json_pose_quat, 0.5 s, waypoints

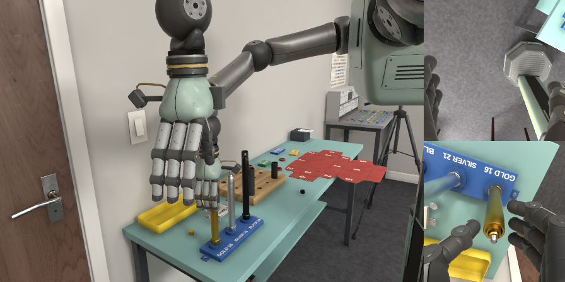R 504 83 131, 0 -1 -100, -4 100 -1, 34, tips 0 -26 145, 23 24 146, 0 25 147, -23 24 146. L 407 420 367, 0 0 -100, 0 -100 0, 126, tips 0 76 145, 23 -74 147, 0 -74 147, -23 -74 147. Base. Camera 241 795 524, 32 -91 -26, -95 -32 -4
{"right": {"position": [0.504, 0.083, 0.131], "rotation": [0.002, 0.018, -1.000, 0.005], "gripper": 0.034, "thumb": [0.000, -0.026, 0.145], "index": [0.023, 0.024, 0.146], "middle": [0.000, 0.025, 0.147], "ring": [-0.023, 0.024, 0.146]}, "left": {"position": [0.407, 0.420, 0.367], "rotation": [0.001, -1.000, 0.000, -0.002], "gripper": 0.126, "thumb": [0.000, 0.076, 0.145], "index": [0.023, -0.074, 0.147], "middle": [0.000, -0.074, 0.147], "ring": [-0.023, -0.074, 0.147]}, "base": [0.000, 0.000, 0.000]}

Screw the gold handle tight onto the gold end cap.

{"right": {"position": [0.499, 0.089, 0.131], "rotation": [0.007, 0.539, -0.842, 0.002], "gripper": 0.033, "thumb": [0.000, -0.027, 0.144]}, "left": {"position": [0.407, 0.419, 0.367], "rotation": [0.000, -1.000, 0.000, 0.000]}}
